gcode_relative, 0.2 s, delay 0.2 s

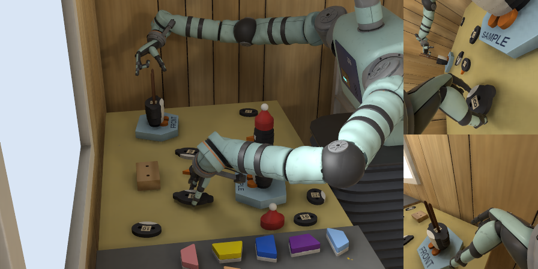R 674 -345 150, -21 71 -67, 96 28 0, 54, tips 13 -6 104, 13 85 105, 5 36 62. L 574 206 21, 35 2 -94, -4 100 0, 35, tips 13 -6 104, 13 -71 105, 5 -37 56. Base. Camera 625 1424 805, -6 -89 -45, -100 8 -2

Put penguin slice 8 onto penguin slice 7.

T2 G91 G1 X-0.8 Y-10.7 Z4.5 A0.0 B-0.1 C-11.2 S20.6
